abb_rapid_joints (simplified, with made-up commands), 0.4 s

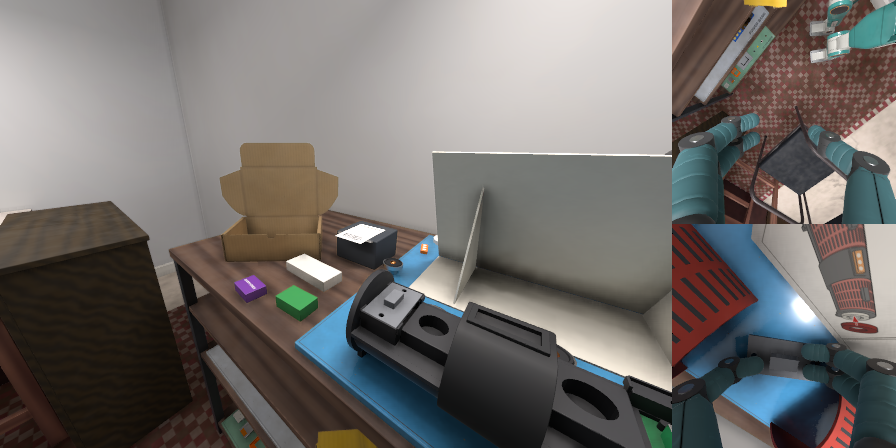R joints 75 72 -108 44 -52 62 68, 467 -611 814, -1 1 -100, 1 100 1, 37, tips 0 -29 129, 12 25 131, -12 26 130. L joints 84 82 -71 126 -82 84 -127, 359 260 985, 0 0 -100, -99 15 0, 53, tips 0 36 146, 12 -35 146, -12 -34 147. Torso joints 484. Base. Head -9 19. Camera 200 -15 1083, 93 -15 -32, -16 -99 0
T_ROB_R: MoveAbsJ [75.5,71.5,-108.2,43.9,-52.0,61.5,68.4], v10, fine, tool0;
T_ROB_R: g_MoveTo 36.8;
T_ROB_R: Set_thumb [0.0,-28.6,129.4];
T_ROB_R: Set_index [11.5,24.7,130.5];
T_ROB_R: Set_middle [-11.5,25.9,130.3];
T_ROB_L: MoveAbsJ [84.0,82.4,-70.9,126.0,-82.4,84.0,-126.6], v10, fine, tool0;
T_ROB_L: g_MoveTo 53.0;
T_ROB_L: Set_thumb [0.0,35.6,145.5];
T_ROB_L: Set_index [11.5,-34.6,146.3];
T_ROB_L: Set_middle [-11.5,-34.4,146.8];
Set_torso [483.8];
Set_base [0.0,0.0,0.0];
Set_head [-9.4,18.8];

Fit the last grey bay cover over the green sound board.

T_ROB_R: MoveAbsJ [76.3,72.3,-108.5,44.9,-52.3,61.8,69.8], v20, fine, tool0;
T_ROB_R: g_MoveTo 36.2;
T_ROB_R: Set_thumb [0.0,-27.9,129.7];
T_ROB_R: Set_index [11.5,24.8,130.5];
T_ROB_R: Set_middle [-11.5,25.2,130.3];
T_ROB_L: g_MoveTo 53.3;
T_ROB_L: Set_thumb [0.0,35.3,145.6];
T_ROB_L: Set_index [11.5,-34.0,146.4];
T_ROB_L: Set_middle [-11.5,-34.3,146.8];
Set_base [0.0,0.1,0.0];
